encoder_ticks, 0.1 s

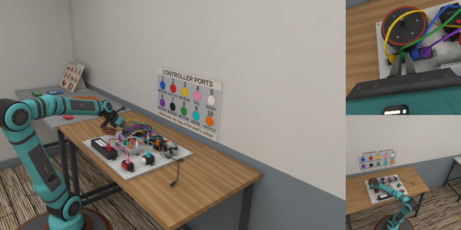R joints -14 -23 131 -26 36 -141, 542 60 64, 66 -10 -75, -15 -99 0, 12. Base. Camera -463 -1189 725, 72 61 -33, 66 -75 3
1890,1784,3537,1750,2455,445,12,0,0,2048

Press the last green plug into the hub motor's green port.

1888,1783,3534,1747,2459,448,0,0,0,2048
